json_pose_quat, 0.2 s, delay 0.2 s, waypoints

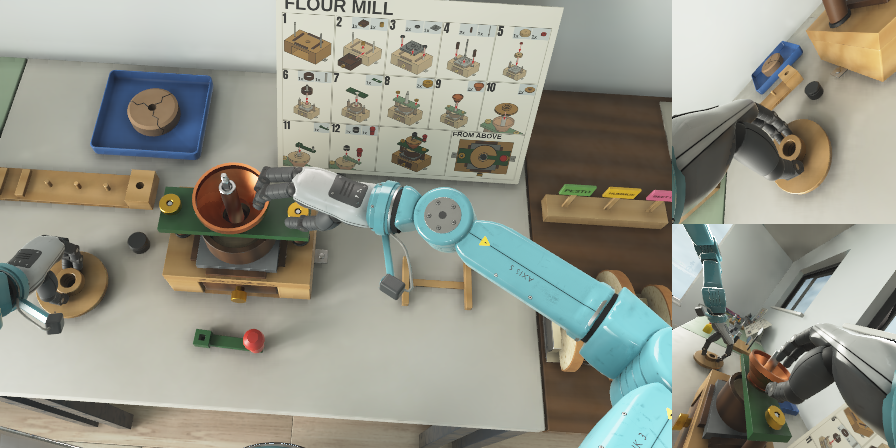R 454 -38 218, 11 63 -77, 31 71 63, 36, tips 15 22 124, 24 72 125, 7 73 125. L 402 301 30, 0 0 -100, -100 0 0, 38, tips 15 -18 125, 24 -72 126, 7 -71 126. Base. Camera 119 -123 918, 42 1 -91, 6 -100 2
{"right": {"position": [0.454, -0.038, 0.218], "rotation": [0.003, -0.166, -0.925, -0.343], "gripper": 0.036, "thumb": [0.015, 0.022, 0.124], "index": [0.024, 0.072, 0.125], "middle": [0.007, 0.073, 0.125]}, "left": {"position": [0.402, 0.301, 0.030], "rotation": [0.002, -0.707, 0.707, 0.001], "gripper": 0.038, "thumb": [0.015, -0.018, 0.125], "index": [0.024, -0.072, 0.126], "middle": [0.007, -0.071, 0.126]}, "base": [0.000, 0.000, 0.000]}

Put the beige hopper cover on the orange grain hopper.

{"right": {"position": [0.394, -0.042, 0.178], "rotation": [0.122, -0.308, -0.858, -0.393], "gripper": 0.054, "thumb": [0.015, 0.013, 0.124], "index": [0.024, 0.081, 0.125], "middle": [0.007, 0.082, 0.125]}, "left": {"position": [0.401, 0.302, 0.029], "rotation": [-0.001, -0.704, 0.710, -0.002], "gripper": 0.020, "thumb": [0.016, -0.035, 0.122], "index": [0.023, -0.063, 0.124], "middle": [0.006, -0.063, 0.123]}}
